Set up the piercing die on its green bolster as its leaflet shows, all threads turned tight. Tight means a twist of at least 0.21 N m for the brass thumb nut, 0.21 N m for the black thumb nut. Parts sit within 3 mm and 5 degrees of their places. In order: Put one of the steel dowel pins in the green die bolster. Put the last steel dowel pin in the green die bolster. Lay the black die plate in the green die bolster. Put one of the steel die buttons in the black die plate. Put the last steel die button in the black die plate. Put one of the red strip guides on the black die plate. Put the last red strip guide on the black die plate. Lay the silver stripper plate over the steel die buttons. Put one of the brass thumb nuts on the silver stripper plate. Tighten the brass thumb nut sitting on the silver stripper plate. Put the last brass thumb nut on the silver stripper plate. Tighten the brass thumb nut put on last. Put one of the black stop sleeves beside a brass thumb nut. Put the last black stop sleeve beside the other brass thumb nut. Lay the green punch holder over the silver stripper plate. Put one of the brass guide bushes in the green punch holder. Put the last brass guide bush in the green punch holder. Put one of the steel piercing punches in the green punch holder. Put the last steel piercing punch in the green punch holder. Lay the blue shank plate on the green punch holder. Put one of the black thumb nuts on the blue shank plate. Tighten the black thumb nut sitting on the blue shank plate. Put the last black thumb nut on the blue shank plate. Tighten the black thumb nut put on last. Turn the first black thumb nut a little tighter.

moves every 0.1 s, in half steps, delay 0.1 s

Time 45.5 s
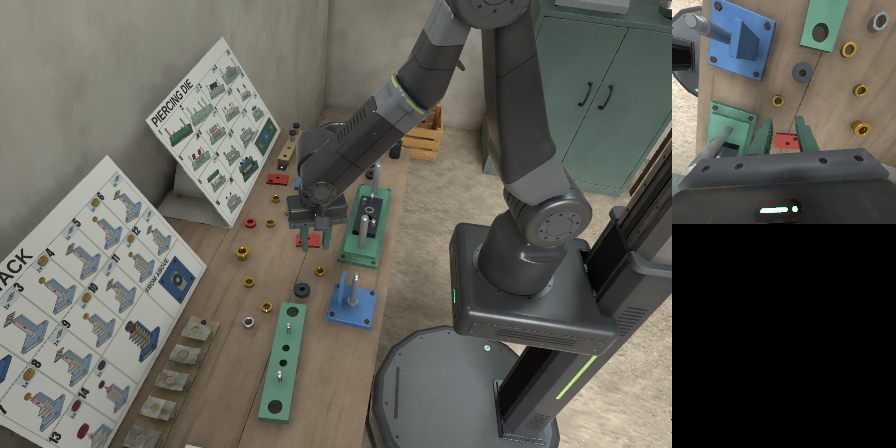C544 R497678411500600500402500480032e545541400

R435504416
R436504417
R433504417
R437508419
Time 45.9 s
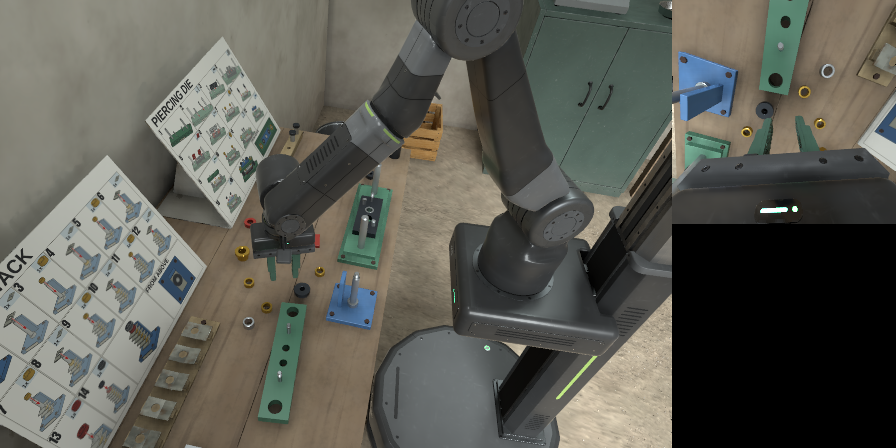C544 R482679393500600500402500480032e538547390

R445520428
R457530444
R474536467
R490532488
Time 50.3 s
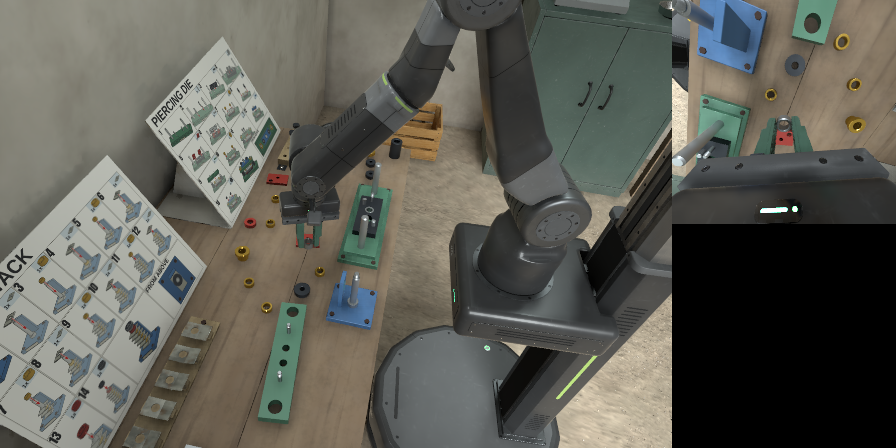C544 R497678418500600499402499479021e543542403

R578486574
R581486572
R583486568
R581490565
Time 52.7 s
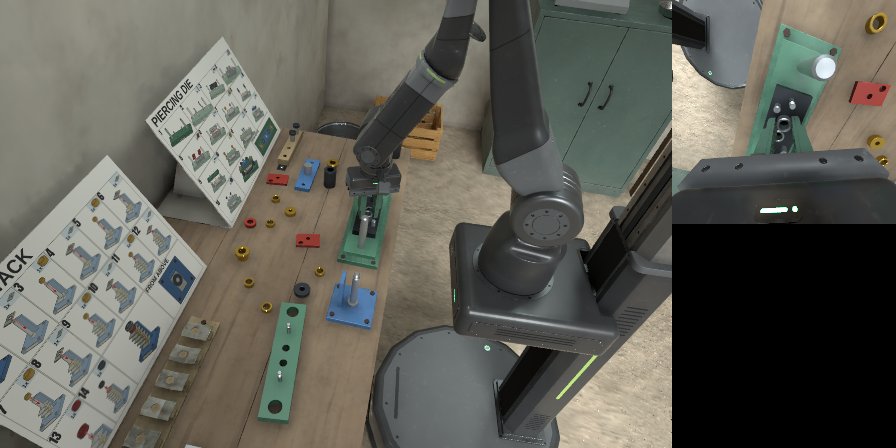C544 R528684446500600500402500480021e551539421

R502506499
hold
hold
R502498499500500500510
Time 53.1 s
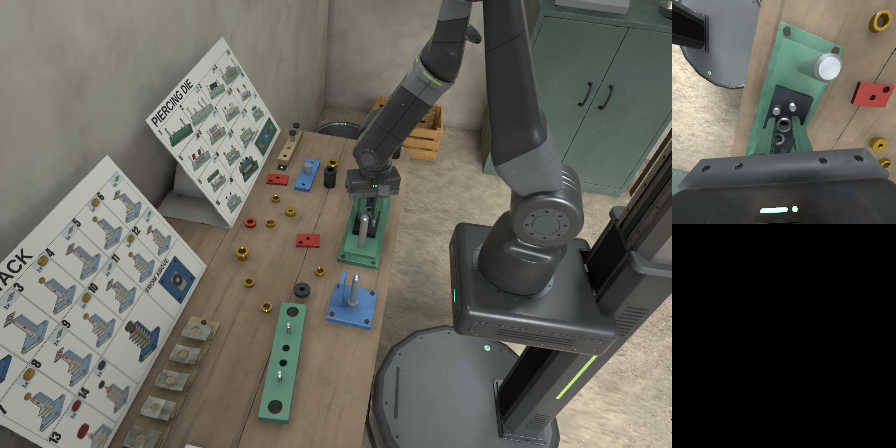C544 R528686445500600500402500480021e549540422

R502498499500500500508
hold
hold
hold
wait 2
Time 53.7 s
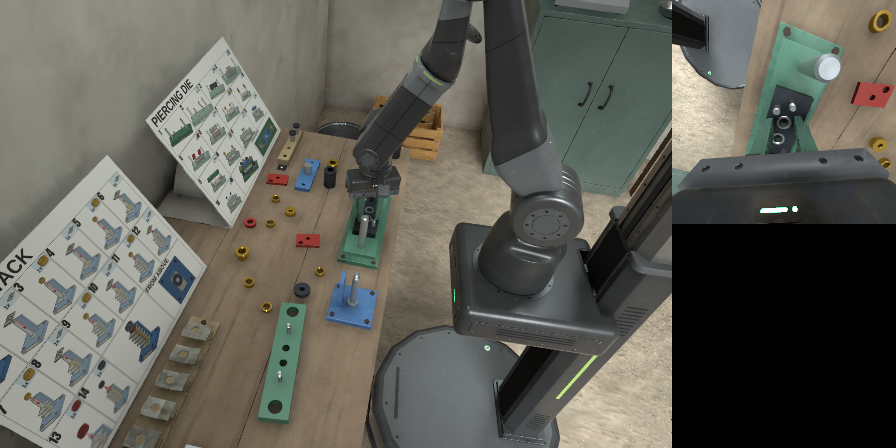C544 R528685445500600500402500480029e549540422

R499490498
R498476497
R484464494501502502500
R463458486500506500535
R439466475500510500500
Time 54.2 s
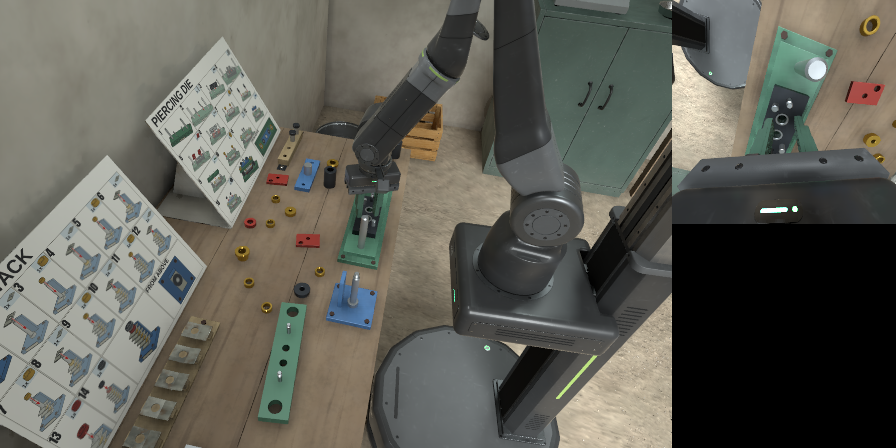C544 R526681445500600500402500480029e553537420

R419484469500512500500
R409508465500514500500
R409526465498516501500
R419536469498514501500
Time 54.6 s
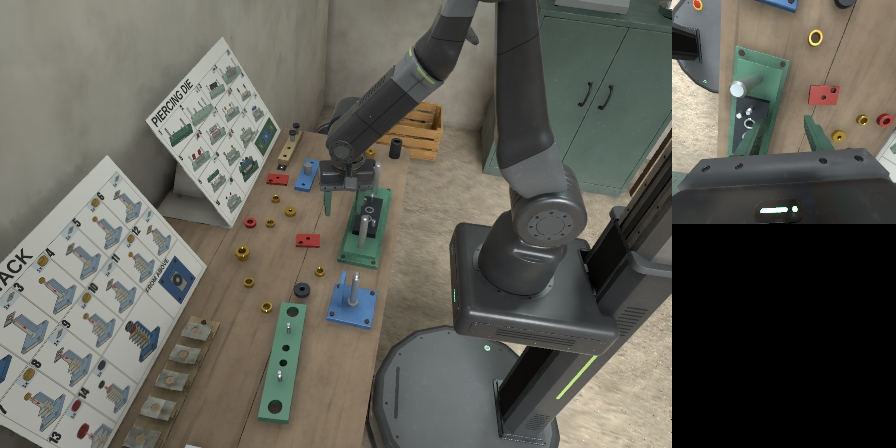C544 R510678439500600500401500489064e550539415

R429542474500512500500
R451542482500508500500
R477538491
R495524496
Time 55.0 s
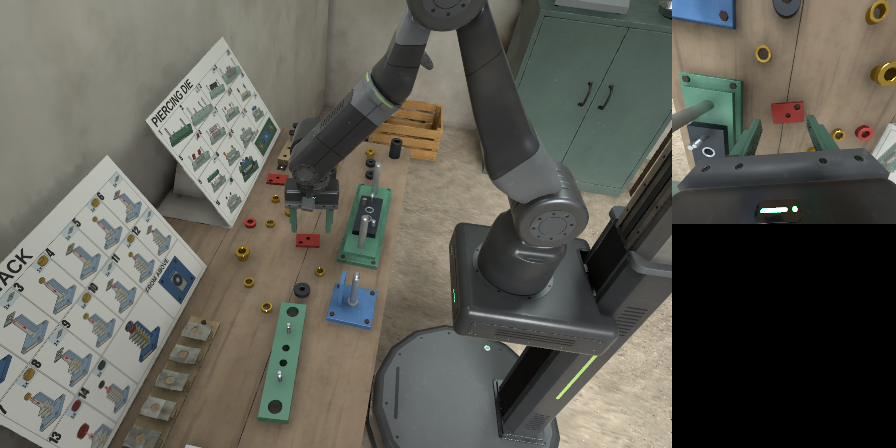C544 R495686433501600500400501498064e536547412

hold
hold
hold
R501500502
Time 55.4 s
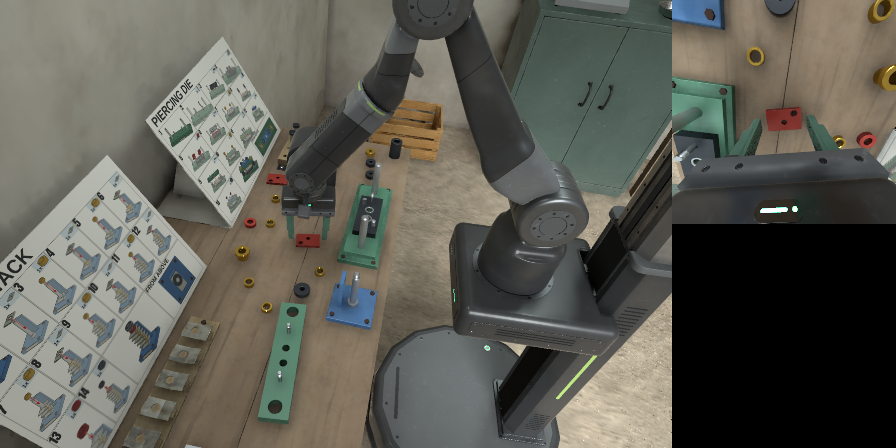C544 R494690432500600500400500498064e533549412

hold
hold
hold
R503500501
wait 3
R502506499501502502500
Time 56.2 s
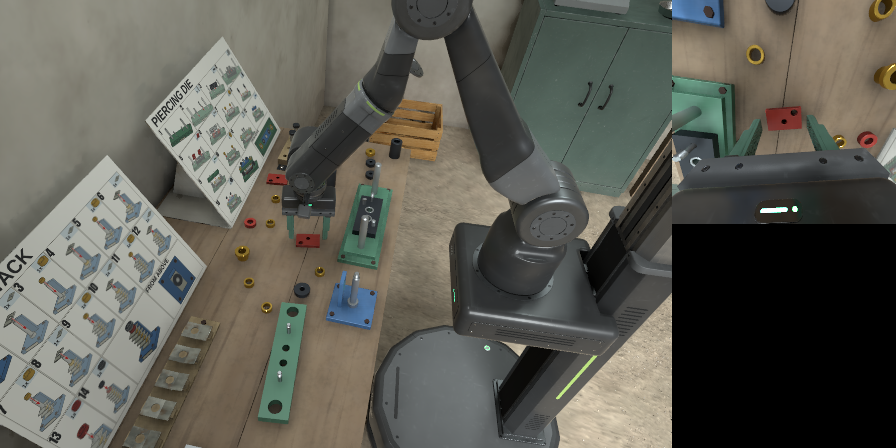C544 R494690433500600500400500498064e533550413

R502514499
R502520499
R500518500500500500479
R501510502
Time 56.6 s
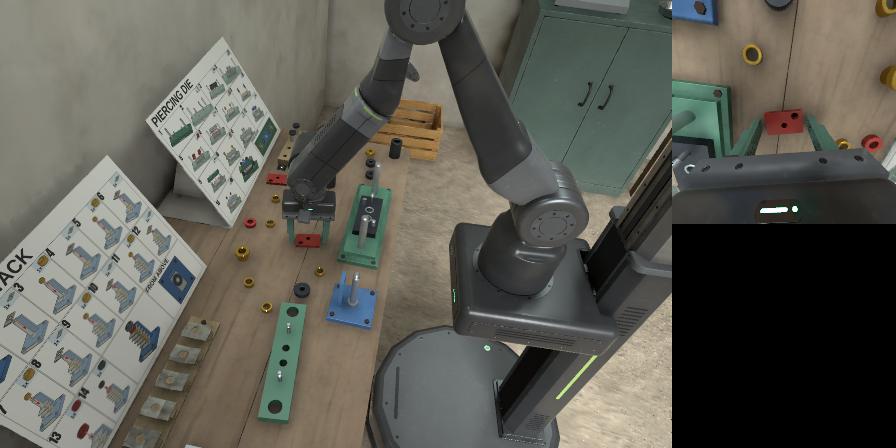C544 R494693433500600500400500499064e531551413

hold
hold
R502498499
hold
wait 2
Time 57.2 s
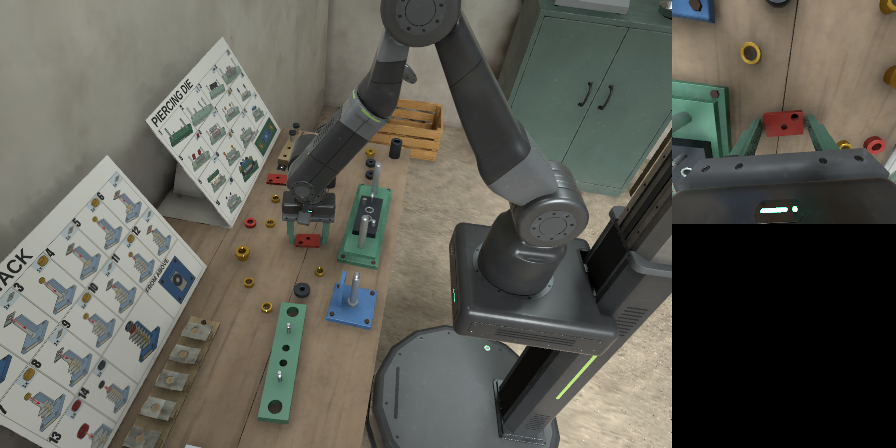C544 R494694433500600500400500499064e530552413

hold
hold
hold
R502492499
R503484501500498500500
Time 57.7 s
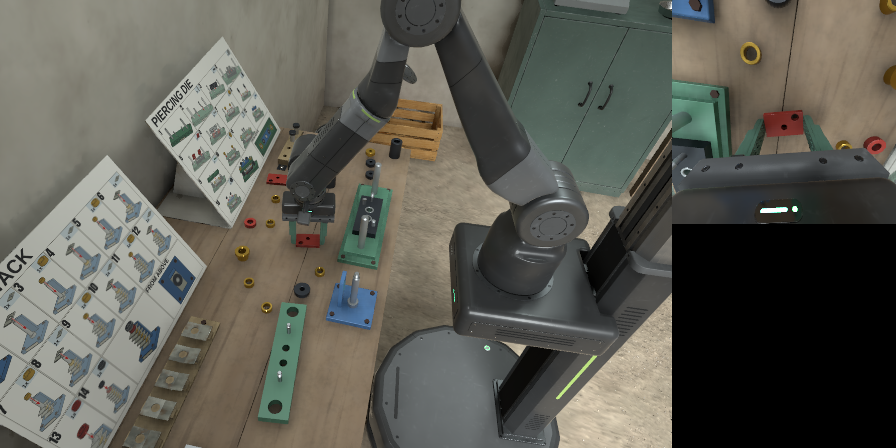C544 R494694433500600500400500499054e530552413

R507468503500484500500
R511458510500470500500
R516460514500454500500
R521470518500440500500
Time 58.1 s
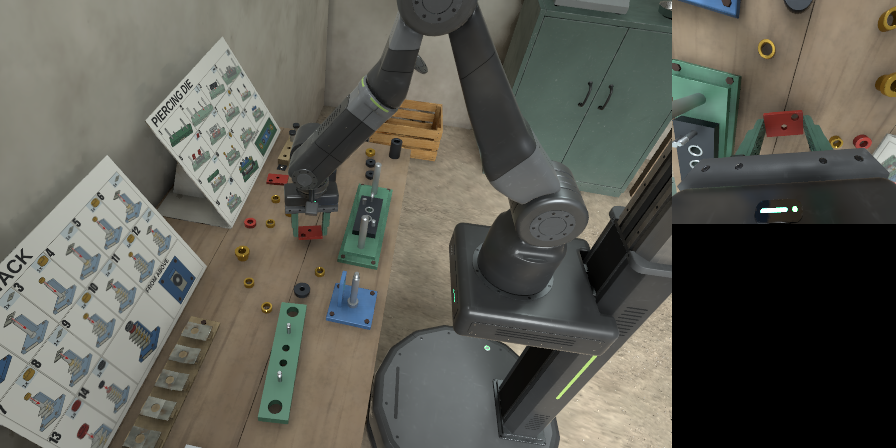C544 R495687434500600500401500483054e535548413

R523476518500434500500
R525478517500432500500
R524478516500432500500
R526478514500434500500
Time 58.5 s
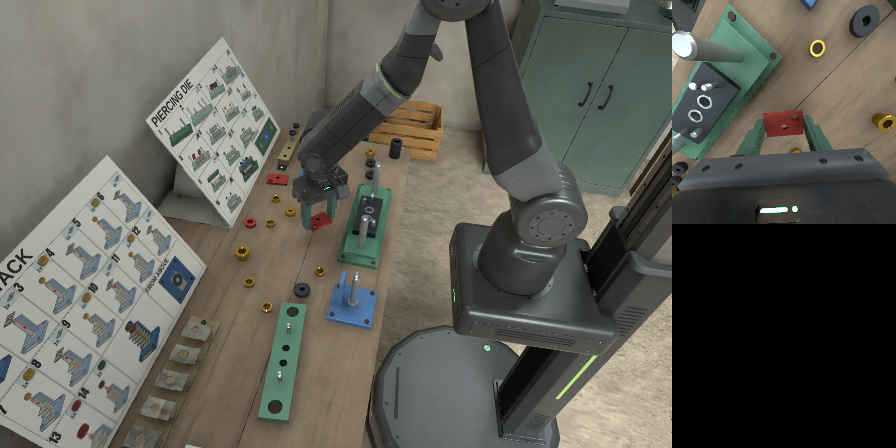C544 R500682438500600500422499438054e541544415

R527478513502434499500
R528478511502432499500
R529478508500432500500
R529478508500434500500
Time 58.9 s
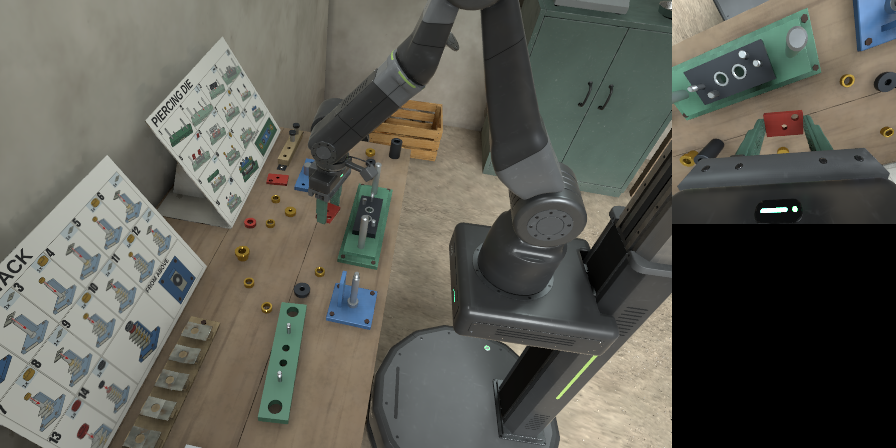C544 R506678441500600500461500408054e546541416

R530478507500434500500
R531478504500432500500
R529478501500432500500
R528478499502434499500
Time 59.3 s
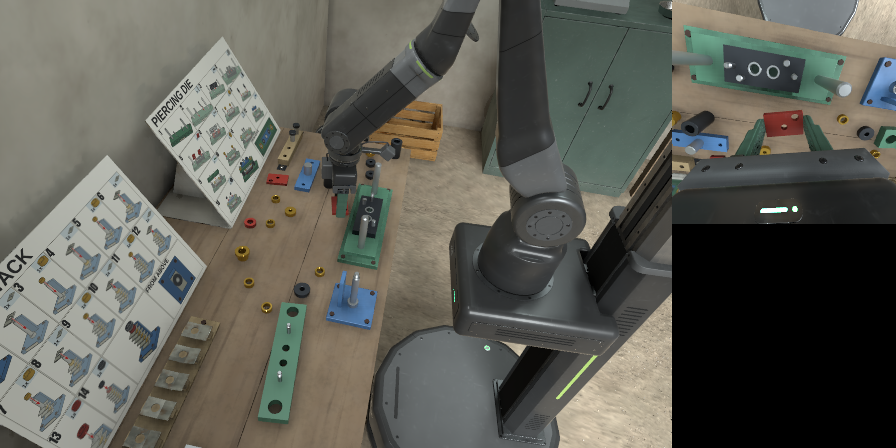C544 R512673442500600500511500401054e553537416

R531478497502434499500
R530480495500434500500
R530486495500434500500
R529492493500432500500
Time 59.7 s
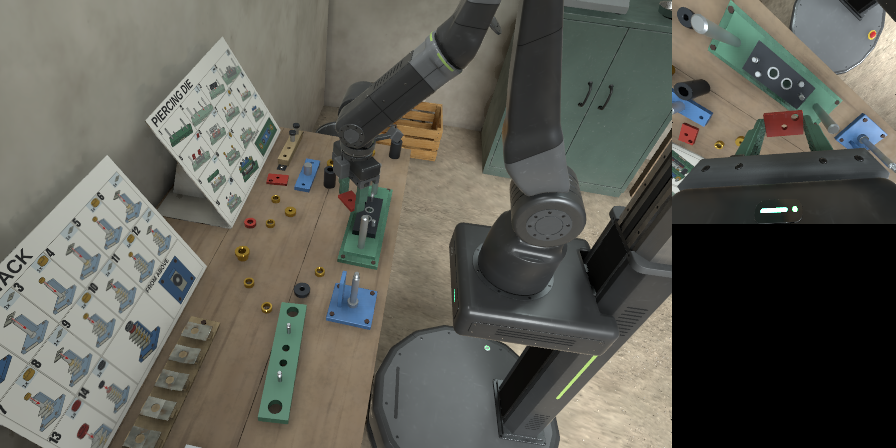C544 R518669441500600500557500418054e560534415

R528500492500432500500
R527508490500434500500
R526518488500436500500
R524526489500442500500
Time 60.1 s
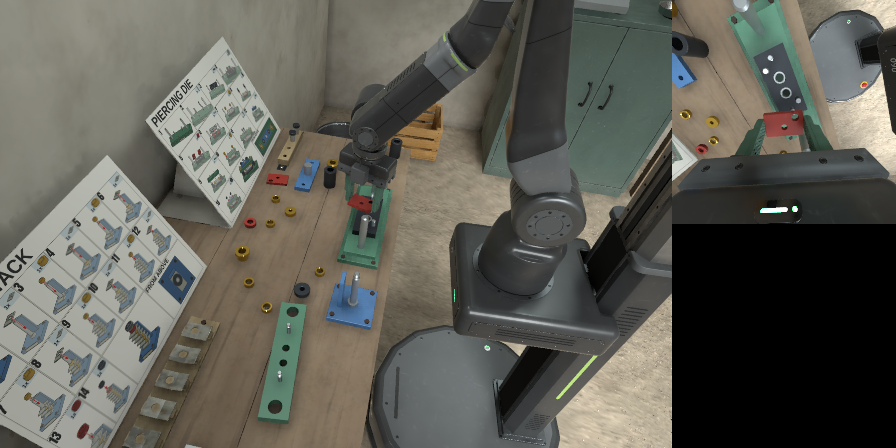C544 R524670440500600500589500455054e564532414

R516532492500462500500
R508532495500482500500
R503520498500492500500
hold
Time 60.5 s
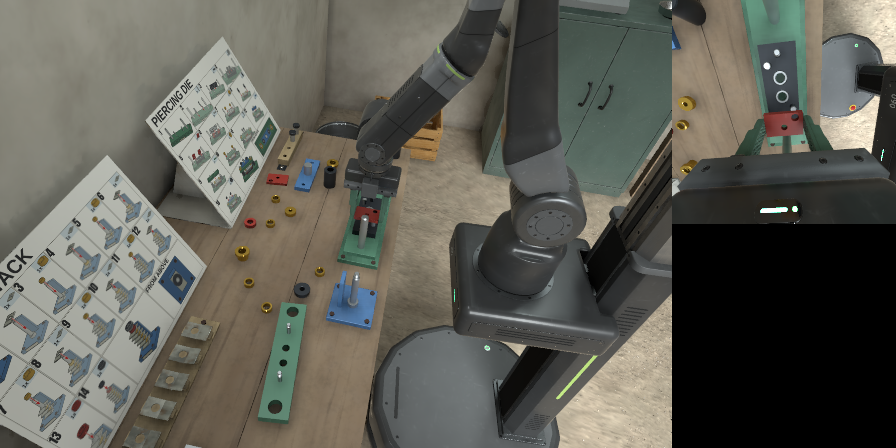C544 R527677438500600500598500479054e559534415

hold
hold
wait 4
R501500497
R502504499498502501500
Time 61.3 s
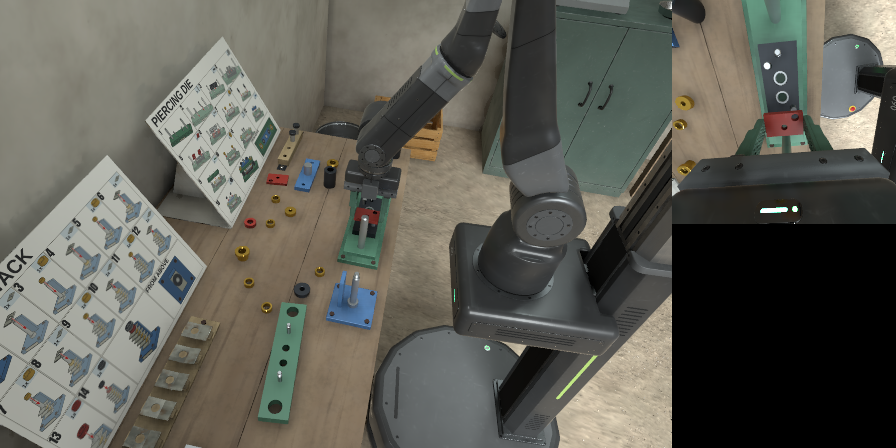C544 R526677438500600500598500479054e558535415

R501508502
R501508502498500501500
R502510499
R502510499
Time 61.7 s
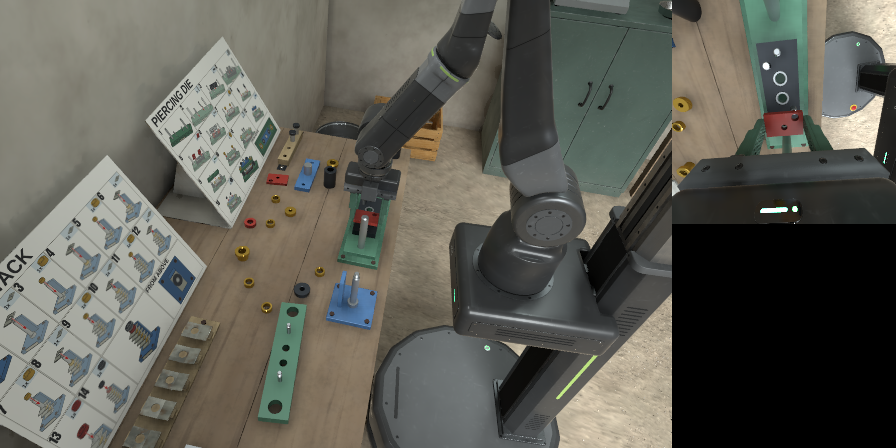C544 R526679438499600499598500479054e556536416

R500510500
R502510499
R502510499
R502510499
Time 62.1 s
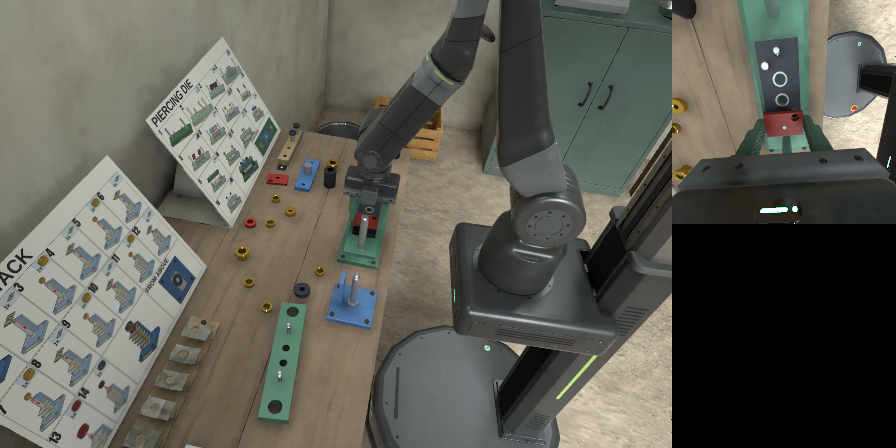C544 R527682438499600499598500479054e553537416

R502510499
R502510499
R502510499
R502508499
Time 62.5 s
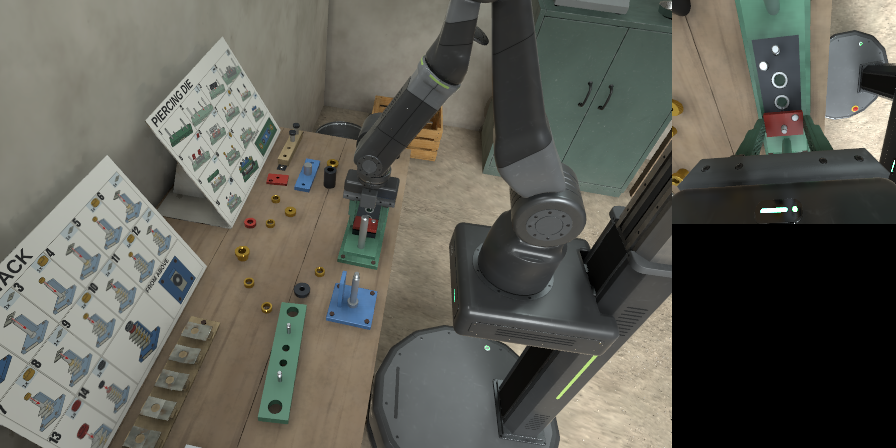C544 R526684438499600499598500479054e550538417

R502504499
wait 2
R500502500500500500510
R502502499500500500507
hold
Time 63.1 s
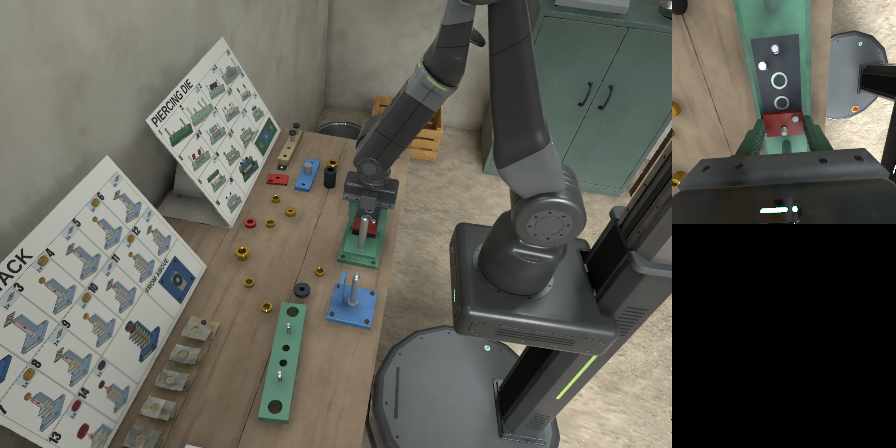C544 R527685438500600499598500479054e549539417

hold
hold
hold
R500494500
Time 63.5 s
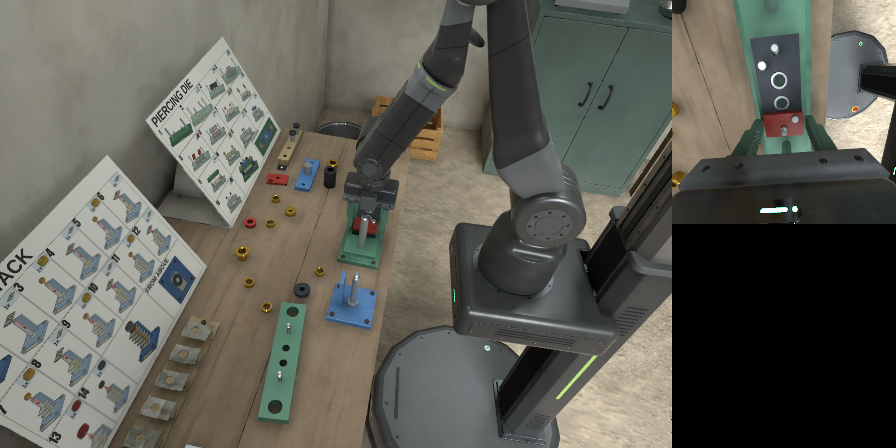C544 R527686438500600499598500479061e549539417

R500478500
R493464504
R478454518500498500500
R460458537500496500503
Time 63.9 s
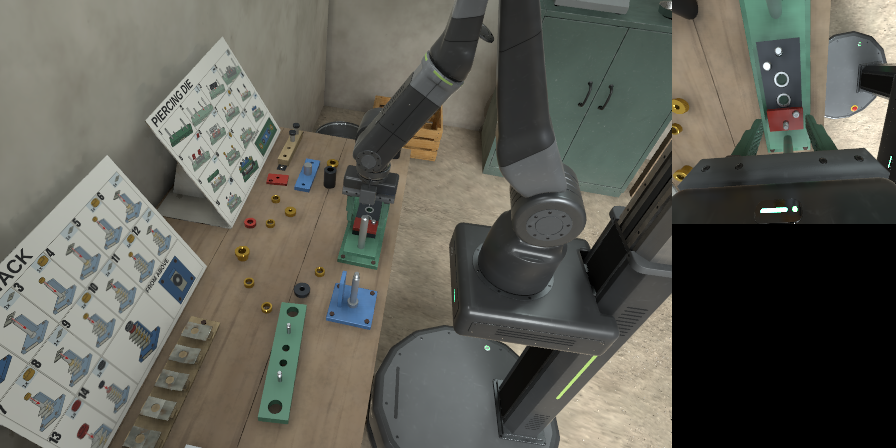C544 R526681439500600499598500479061e553537416

R440478555500496500500
R426500566500494500500
R422510571500494500500
R422512571503494501500
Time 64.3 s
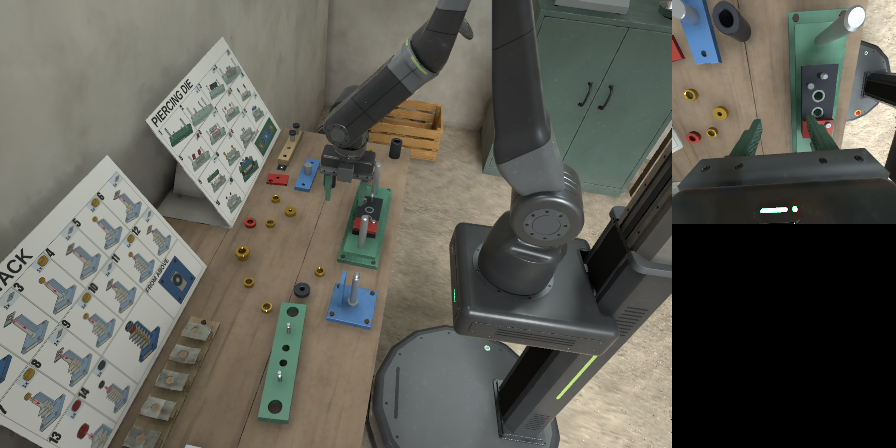C544 R512677451500600499599500483064e552538421

R421510569503492501500
R421510569
R422510571501494502500
R423510570501492502500
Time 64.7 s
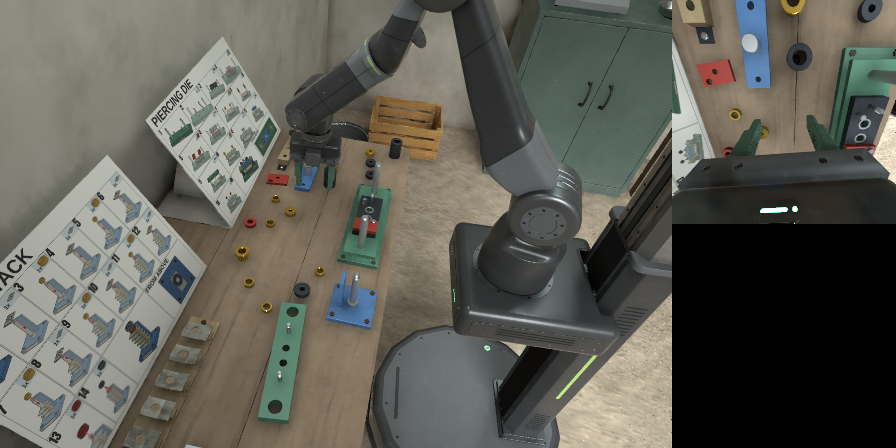C544 R494679467500600499599500487064e541547430

R423510570503492501500
R426512566503494501500
R435524558500496500500
R449532547500496500500
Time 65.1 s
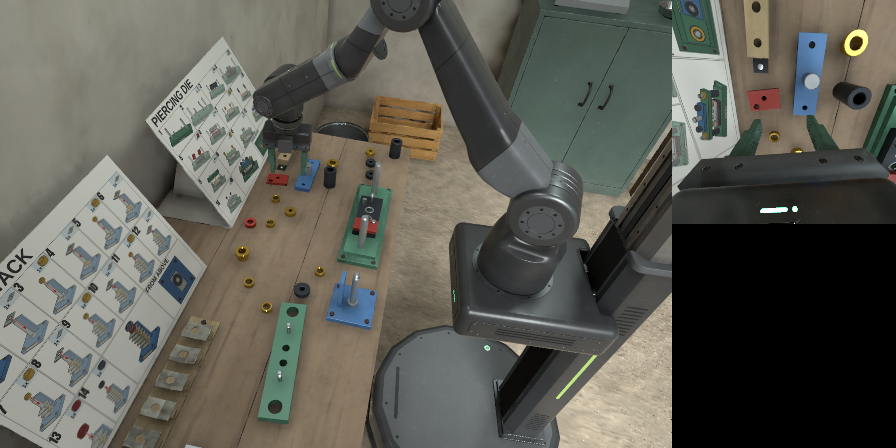C544 R477682482500600500600500493064e531558438

R471536525
R488530507
R498516501
hold
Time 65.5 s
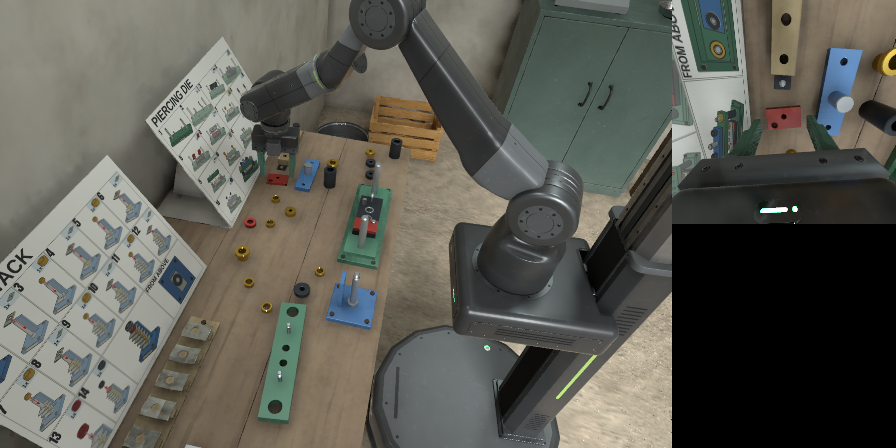C544 R472690487501600500600499494064e524567443

hold
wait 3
R502498496
hold
R502496496
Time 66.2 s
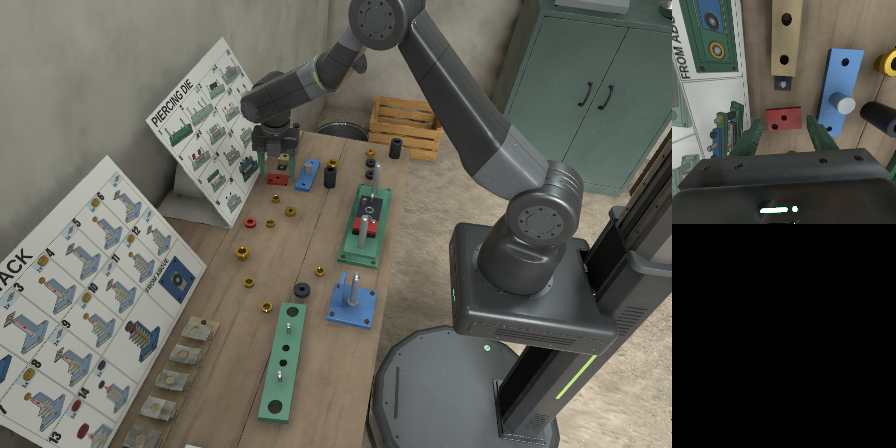C544 R472690487500600500600500494064e524568443

hold
hold
R502504499
R502510499
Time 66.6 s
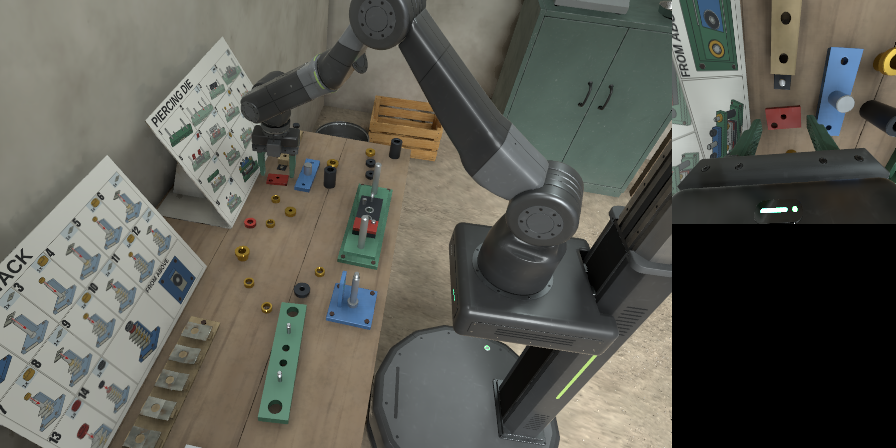C544 R472689487500600500600500494064e524567443

R502514499501500502500
R502516499
R502516499
R500512500
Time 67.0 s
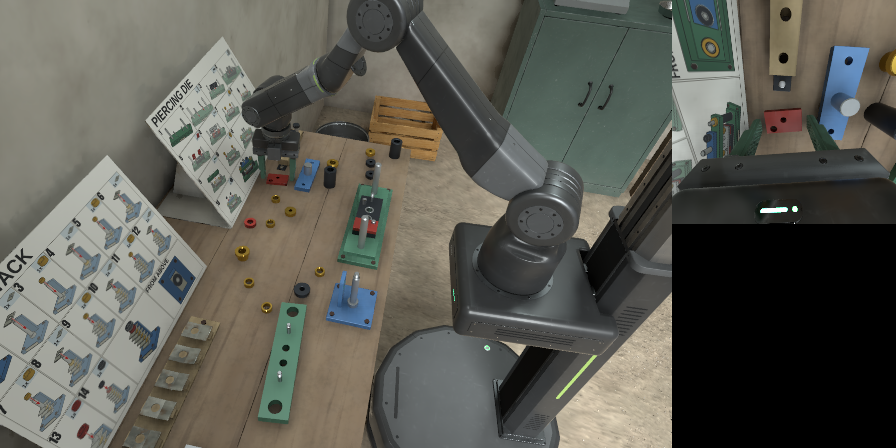C544 R472693487500600500600501494064e523569443

hold
hold
R502498496500500500480
hold
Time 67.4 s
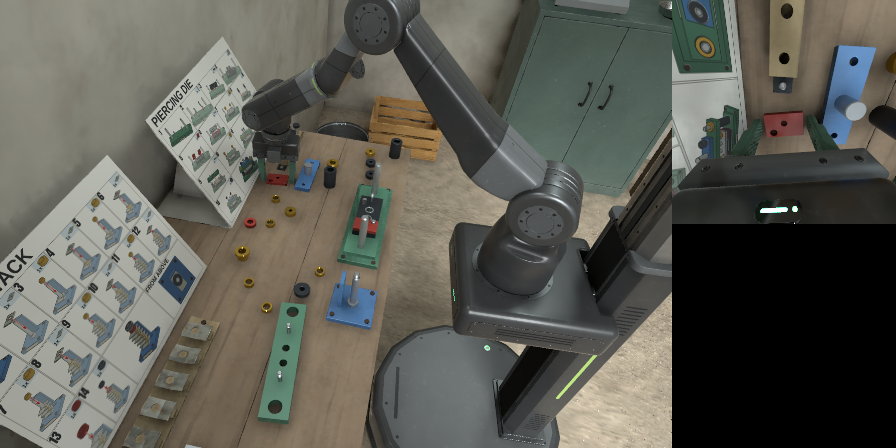C544 R472694487500600500600500494064e522570444

R502498499
hold
hold
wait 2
R501492497
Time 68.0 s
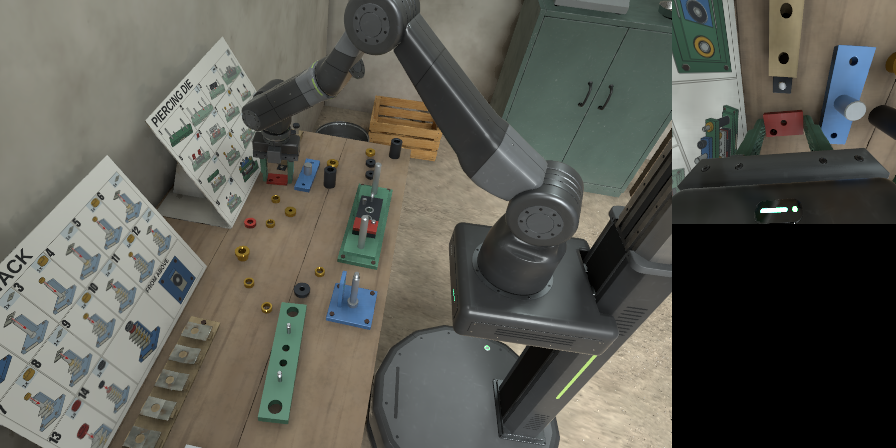C544 R472694487500600500600500494054e522570444

R503482498
R515462493
R531444485500502500500
R557442474500504500500
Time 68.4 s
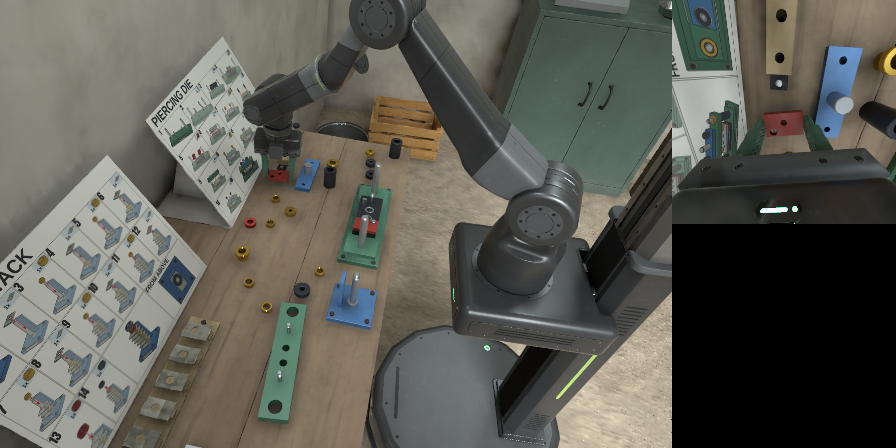C544 R473691486500600500600500494054e524567443

R578452462500506500500
R589460458500506500500
R592462458500506500500
R594466457499508498500
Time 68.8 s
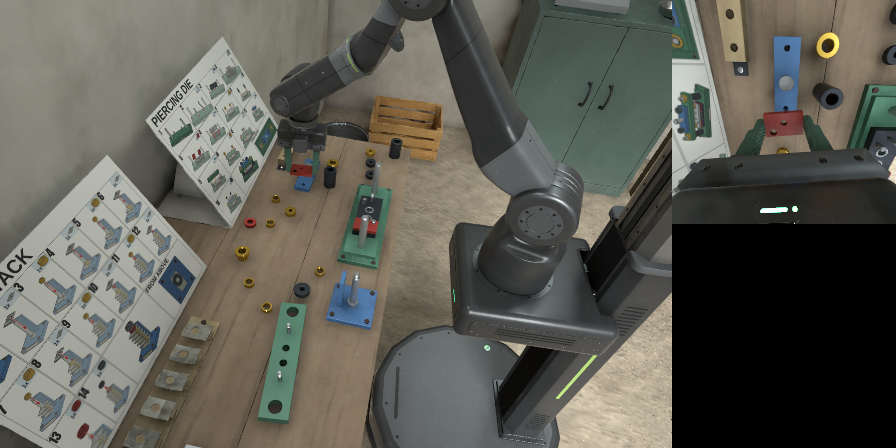C544 R488680479499600501600501490054e536553438

R595468456499508498500
R594470457499506498500
R594470457500506500500
R594470457500506500500
